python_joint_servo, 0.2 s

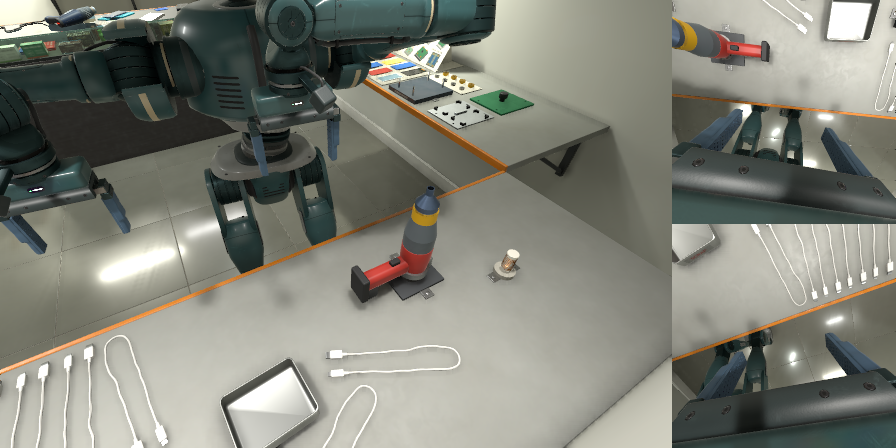R joints 123 83 -110 126 -79 98 -137, 332 -347 268, 0 0 -100, 0 -100 0, 110. L joints 112 18 -87 106 -68 93 -91, 353 10 332, 0 0 -100, 0 -100 0, 110. Torso joints 429. Base. Camera 824 -105 642, -67 26 -69, 36 93 -1
right.servo_j([2.147, 1.447, -1.916, 2.193, -1.382, 1.714, -2.394])
right.gripper.move(0.110)
left.servo_j([1.946, 0.323, -1.523, 1.856, -1.182, 1.627, -1.586])
left.gripper.move(0.110)
torso.move(0.429)
base.move(0.000, 0.000, 0.000)

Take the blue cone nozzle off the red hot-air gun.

right.servo_j([2.147, 1.446, -1.916, 2.193, -1.382, 1.714, -2.393])
left.servo_j([1.931, 0.438, -1.528, 1.896, -1.199, 1.648, -1.625])
